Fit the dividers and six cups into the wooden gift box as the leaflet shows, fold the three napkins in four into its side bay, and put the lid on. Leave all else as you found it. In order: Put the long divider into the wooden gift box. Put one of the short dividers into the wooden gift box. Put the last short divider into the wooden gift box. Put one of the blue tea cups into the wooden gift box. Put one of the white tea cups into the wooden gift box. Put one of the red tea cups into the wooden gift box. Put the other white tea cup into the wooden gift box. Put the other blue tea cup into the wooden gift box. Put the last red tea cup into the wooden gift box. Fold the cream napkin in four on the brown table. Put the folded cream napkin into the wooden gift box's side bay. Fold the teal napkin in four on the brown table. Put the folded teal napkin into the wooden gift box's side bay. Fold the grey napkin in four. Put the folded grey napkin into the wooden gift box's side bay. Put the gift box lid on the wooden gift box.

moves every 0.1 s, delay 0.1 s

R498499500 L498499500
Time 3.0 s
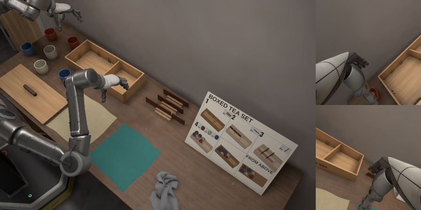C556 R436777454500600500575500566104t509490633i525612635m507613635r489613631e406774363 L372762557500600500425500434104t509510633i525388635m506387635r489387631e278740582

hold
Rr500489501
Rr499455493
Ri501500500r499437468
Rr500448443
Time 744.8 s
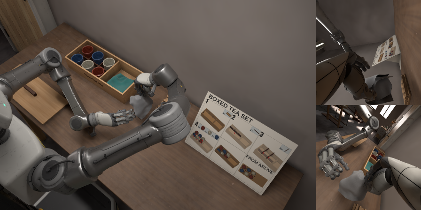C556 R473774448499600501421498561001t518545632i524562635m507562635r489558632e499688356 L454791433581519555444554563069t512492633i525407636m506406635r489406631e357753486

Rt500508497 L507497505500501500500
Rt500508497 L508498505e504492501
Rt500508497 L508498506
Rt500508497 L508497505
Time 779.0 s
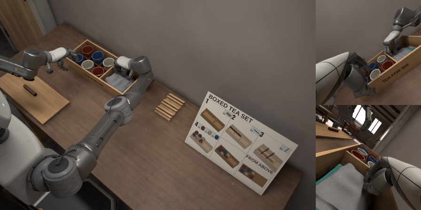C556 R434812515475595520425468558002t517541634i525561635m506557634r489561632e447756412 L374783505516596521438527426049t513482634i525416635m506416635r489416632e261726476

R496501497m500507503 L488499504
Rm500507503 L492499502499500501500
hold
Rm500507502 L499499499
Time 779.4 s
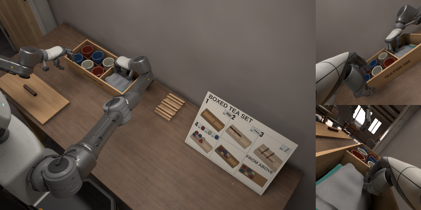C556 R434812516475595520425468558003t517541634i525561635m506559635r489561632e447757412 L370783506515597519438524425049t513482634i525416635m506416635r489416632e259722474

hold
Rm500507502
hold
hold
hold
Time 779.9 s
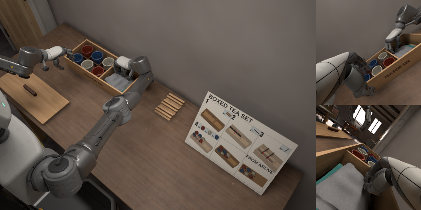C556 R434813516475595520425468558004t517541634i525561635m506561636r489561632e447757412 L370783506515597519438524425049t513482634i525416635m506416635r489416632e259722474

R497498495498500499500m501506501e509492499
R497494495497500498500e518484497
R497489494497500496500e521481498
R497486493497499495500e517479498
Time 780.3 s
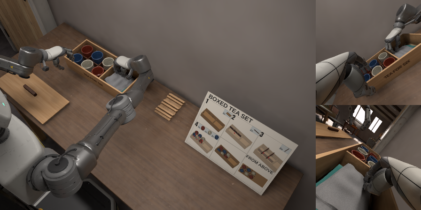C556 R434810515479596517424473560005t517541634i525561635m507563636r489561632e454751411 L370783507515597519438524425049t513482634i525416635m506416635r489416632e259722474

R498483492497499495500e514479499
R498485490497500496500m500502501
R498487489498500497500m500497499 L500499499
R497488488m499495499
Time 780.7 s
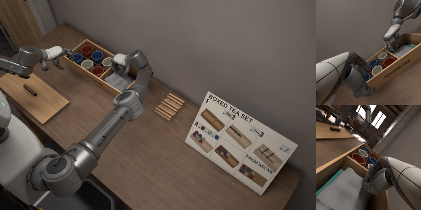C556 R433806512484598513423479560006t517541634i525561635m507565636r489561632e462741409 L370783507515597519438524425049t513482634i525416635m506416635r489416632e259722474

R496488487
R495489486
R495490487
R495491487
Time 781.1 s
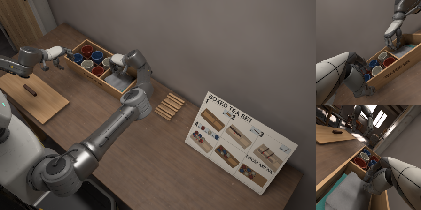C556 R431801507484598513423480560004t517541634i525561635m506561636r489561632e470735406 L370783506515597519438524425049t513482634i525416635m506416635r489416632e259722474

R496491488
R496491489
R496492491
R498495493
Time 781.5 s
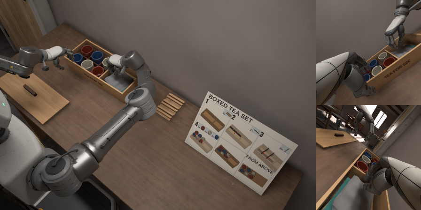C556 R429798503484598513423480560004t517541634i525561635m506561636r489561632e474730403 L370783506515597519438524425049t513482634i525416635m506416635r489416632e259722474

R499497496
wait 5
R500499498
hold
hold
hold
hold
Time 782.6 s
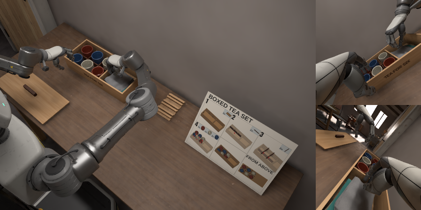C556 R429798503484598513423480560004t517541634i525561635m506561636r489561632e475730402 L370783507515597519438524425049t513482634i525416635m506416635r489416632e259722474

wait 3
R500497498 L500497498e502495502
R500492498 L500492498
R500485498e497490502 L500485499e501488501
R500478498e497483502 L500479499e501483501
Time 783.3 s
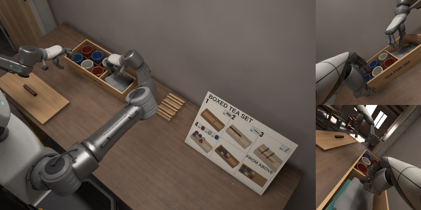C556 R429793503484598513423479560004t517541634i525561635m506561636r489561632e475727402 L370778507515597519438524425049t513482634i525416635m506416635r489416632e259718474

R500472499e497477502 L500472498e501477501
R500473498e497478502 L500473498e501477501
R500475498e497479502 L500475498e501478501
R500476499e497480502 L500476499e501479501
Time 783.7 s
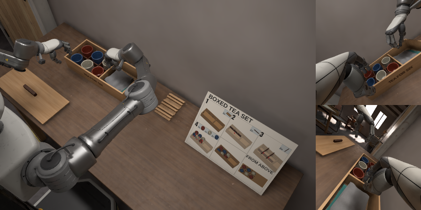C556 R429783503484598513423479560004t517541634i525561635m506561636r489561632e475716402 L370768506515597519438525425049t513482634i525416635m506416635r489416632e259707473

R500478499e497482502 L500478499e501481501
R500480498e497483502 L500480498e501483501
R501479498e497482502 L500479498e502482502
R501477498e497481502 L500477498e502480502
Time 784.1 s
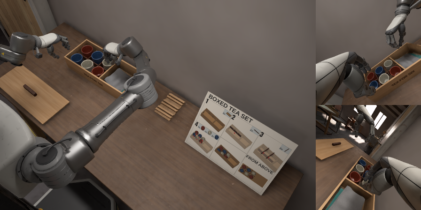C556 R429773503484598513423480560004t517541634i525561635m506561636r489561632e475707402 L370758507515597519438524425049t513482634i525416635m506416635r489416632e259698473

R500478498e497482502 L500479498e502481502
R500484498e496486503 L500484498e502486502
R500492498 Le501493502
L500497499
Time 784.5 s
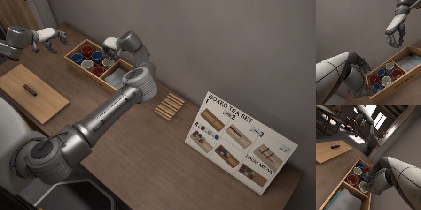C556 R429768502484598513423480560004t517541634i525561635m506561636r489561632e475700402 L370753506515597519438524425049t513482634i525416635m506416635r489416632e259691474

hold
L501497499
hold
Rt500498500i500501500m500501499r500501500 Lt500498500r500501500
R502499496500501501500t499495500i500505500m500505499r500505500 L497501498499500500500r500502500
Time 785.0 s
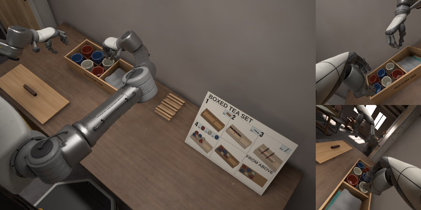C556 R429768503484598513423479560005t517540634i525561635m506561636r489561632e475700402 L370753507515597519438524425049t513482634i525416635m506416635r489416632e259691474

R505500493501502501500t499492500i500508500m500508500r500508500 L492504497t500493499i500502500m500501500
R510501488502504502500t498490500i500510500m500510500r500510500 L486508495499500501500t500499500i500501500
R514501483503506503500t499492500i500508500m500508500r500508500 L482511494498500502500t500498500i500501500
R516502480503507503500t499495500m500505500 L478513494498500502500t499503500m500501500
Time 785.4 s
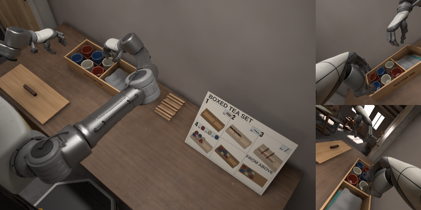C556 R433768499482597516427476564026t515530634i525572635m506572635r489572632e482700396 L364757505514598517438522425045t514478634i525418635m506417635r489417632e256688471

R517503479504507503500 L476515493498500502500t500502500i500501500
R518503478504507503500 L474516493497500502500
R519504478503508503500 L474517494497500502500
R518503479503508504500 L474517494497500502500
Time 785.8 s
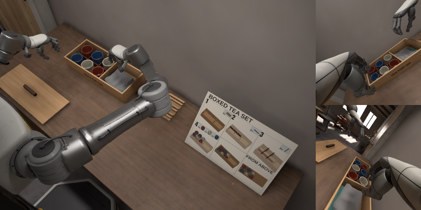C556 R441770490481595524436469570030t515528634i525574635m506574635r489574632e492703384 L353764503511598513437517424046t514480634i525418635m506418635r489417632e251682465

R518504479504507504500 L474517493497500502500
R518504479504507504500 L475517493497500503500
R518504478504508503500 L475517493497499503500
R518505478503508503500 L476518492497499502500
